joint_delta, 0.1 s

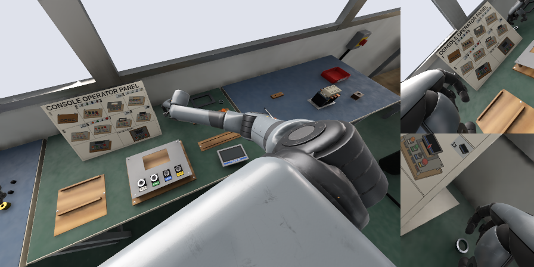R joints 32 33 -47 73 25 -44 37, 670 -192 49, 1 0 -100, 99 15 1, 23, tips 18 19 108, 26 74 109, 6 44 75, -13 40 66. L joints 50 129 -73 138 109 -22 -9, 420 393 291, 0 0 -100, -91 42 0, 19, tips 18 -21 108, 26 -70 109, 6 -44 75, -13 -40 67. Torso joints 823. Base. Head -33 57. Camera 109 -38 714, 45 -29 -84, -54 -84 0

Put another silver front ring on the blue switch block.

R545482492416552536447501t500500500i500500500m500500500r500500500 L501501499501503500498501t501500500i500500500m500500500r500500500 B500500500 E500500
